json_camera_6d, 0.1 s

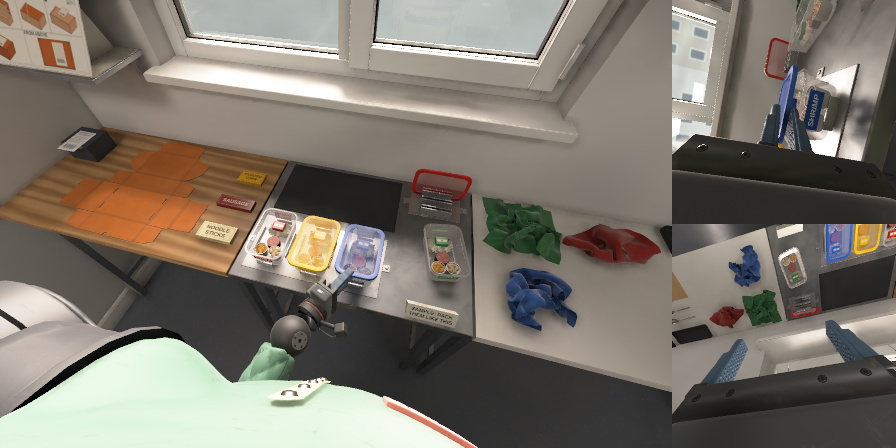R 403 -327 387, 0 60 80, -97 -20 16, 110. L 32 134 739, 64 -55 54, -3 68 73, 12. Head 15 53. Camera 1573, 0 -60 -80
{"right": {"position": [0.403, -0.327, 0.387], "rotation": [-0.258, 0.773, -0.580, -0.966, -0.205, 0.158], "gripper": 0.110}, "left": {"position": [0.032, 0.134, 0.739], "rotation": [0.770, 0.483, -0.418, -0.028, 0.679, 0.734], "gripper": 0.012}, "head": [0.261, 0.924]}

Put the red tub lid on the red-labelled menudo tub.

{"right": {"position": [0.403, -0.327, 0.387], "rotation": [-0.259, 0.773, -0.579, -0.966, -0.204, 0.159], "gripper": 0.110}, "left": {"position": [0.032, 0.135, 0.738], "rotation": [0.769, 0.485, -0.417, -0.031, 0.680, 0.733], "gripper": 0.012}, "head": [0.261, 0.923]}
